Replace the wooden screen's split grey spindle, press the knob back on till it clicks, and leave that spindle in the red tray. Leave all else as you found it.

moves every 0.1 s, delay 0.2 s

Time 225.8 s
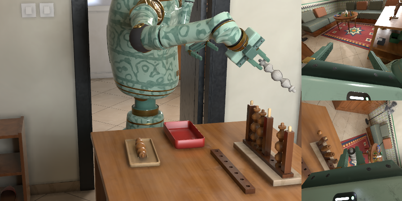C517 R589584610566559546561422512022e493565625 L578621854565531430424530443110e550533890

R486517519482472491500
R486517518482472491500 L500500500
R485517518482471491500
R485516518483471490500
R484516517485470490500
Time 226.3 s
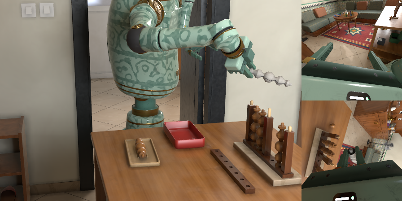C517 R582594620550567554525428565022e491565625 L578621854565531430424530443110e550533891

R483517516486469490500
R483518516487469489500
R482520516488469489500
R479521514490469489500
R477523513491468489500
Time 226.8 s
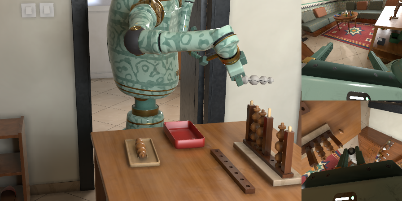C517 R573604629532575558468451581022e489567626 L578621854565531430424530443110e550533891

R475526511492468489500
R473529510493467489500e492513504
R470531507493467489500e490516505
R467532506492468490500e486518507
R464533506492468490500
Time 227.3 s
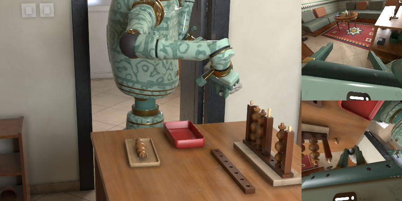C517 R559618636512580559417475550022e484572627 L578621854565531430424530443110e550533891

R463533505493467490500
R463530504493469491500
R466526504493472492500
R474519504495478494500
R483512503497485497500
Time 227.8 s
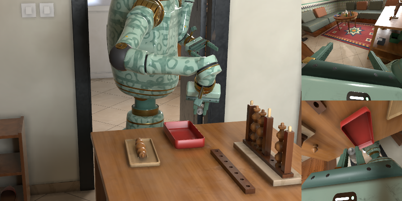C517 R540636638495587549400496495022e473585635 L578621854565531430424530443110e550533891

R492506501498493499500
hold
hold
R500508502500501500500e500510505
R500517504501502500500
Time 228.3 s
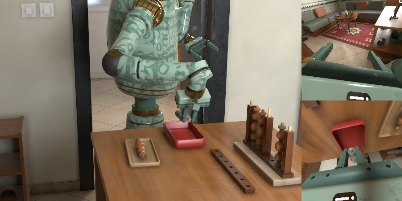C517 R533640639490590543403500477022e470587637 L578621854565531430424530443110e550533891

R501524504501503500500
R501529504500503500500
R501526503
R500520501
R499516500
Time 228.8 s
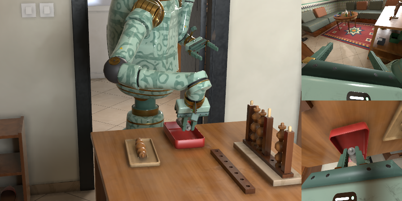C517 R533652641491589545402500481022e471597642 L578621854565531430424530443110e550533891

R500511500
R500505500
R500501500500501500514
hold
hold
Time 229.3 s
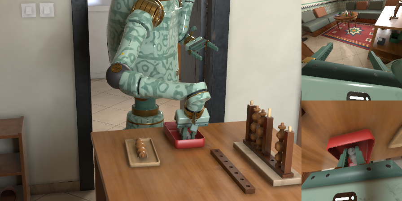C517 R533658641491589545402500481022e472601644 L578621854565531430424530443110e550533891

hold
R500499499
R500492496e501497497
R501483493e500491493
R501474492e499482487
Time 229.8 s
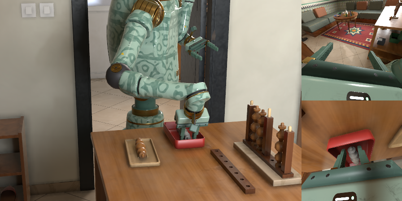C517 R533658641492589545402500482036e472600644 L578621854565531430424530443110e550533891

R501468491498501501500e497477485
R497473485491507503500
R493482479484514505519
R491495475479520506500
R489505473477523507500
